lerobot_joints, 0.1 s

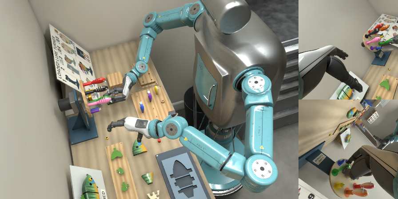R joints 54 49 -81 108 -63 -27 33, 566 -117 139, 100 2 1, -2 100 3, 3, tips 15 33 123, 16 59 125, 7 44 65. L joints 83 67 -73 124 47 -39 44, 533 186 265, 45 -25 -86, -74 43 -52, 96, tips 15 12 123, 21 -106 124, 4 -106 125. Torso joints 332. Base. Camera 550 783 1182, -13 -61 -78, -95 29 -8
{"right_j1.pos": 53.8, "right_j2.pos": 48.6, "right_j3.pos": -80.7, "right_j4.pos": 108.1, "right_j5.pos": -63.3, "right_j6.pos": -26.8, "right_j7.pos": 33.3, "right_grip.pos": 3, "right_thumb_x.pos": 14.9, "right_thumb_y.pos": 33.4, "right_thumb_z.pos": 123.2, "right_index_x.pos": 15.8, "right_index_y.pos": 58.8, "right_index_z.pos": 124.6, "right_middle_x.pos": 6.9, "right_middle_y.pos": 43.8, "right_middle_z.pos": 65.2, "left_j1.pos": 82.6, "left_j2.pos": 66.8, "left_j3.pos": -72.9, "left_j4.pos": 124.0, "left_j5.pos": 46.8, "left_j6.pos": -38.9, "left_j7.pos": 44.3, "left_grip.pos": 100, "left_thumb_x.pos": 15.2, "left_thumb_y.pos": 12.0, "left_thumb_z.pos": 123.1, "left_index_x.pos": 21.2, "left_index_y.pos": -105.7, "left_index_z.pos": 124.2, "left_middle_x.pos": 4.1, "left_middle_y.pos": -106.2, "left_middle_z.pos": 125.3, "t1.pos": 332.0, "forward.pos": 0.0, "left.pos": 0.0, "turn_left.pos": 0.0}

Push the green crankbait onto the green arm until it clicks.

{"right_j1.pos": 54.1, "right_j2.pos": 48.1, "right_j3.pos": -80.2, "right_j4.pos": 106.8, "right_j5.pos": -63.8, "right_j6.pos": -26.5, "right_j7.pos": 34.0, "right_grip.pos": 0, "right_thumb_x.pos": 16.9, "right_thumb_y.pos": 49.4, "right_thumb_z.pos": 118.2, "right_index_x.pos": 18.8, "right_index_y.pos": 42.8, "right_index_z.pos": 118.6, "right_middle_x.pos": 6.9, "right_middle_y.pos": 43.7, "right_middle_z.pos": 63.9, "left_j1.pos": 82.6, "left_j2.pos": 66.4, "left_j3.pos": -73.0, "left_j4.pos": 123.4, "left_j5.pos": 47.0, "left_j6.pos": -38.7, "left_j7.pos": 44.0, "left_grip.pos": 100, "left_thumb_x.pos": 15.2, "left_thumb_y.pos": 12.0, "left_thumb_z.pos": 123.1, "left_index_x.pos": 21.2, "left_index_y.pos": -105.7, "left_index_z.pos": 124.2, "left_middle_x.pos": 4.1, "left_middle_y.pos": -106.2, "left_middle_z.pos": 125.3, "t1.pos": 332.0, "forward.pos": 0.0, "left.pos": 0.0, "turn_left.pos": 0.0}
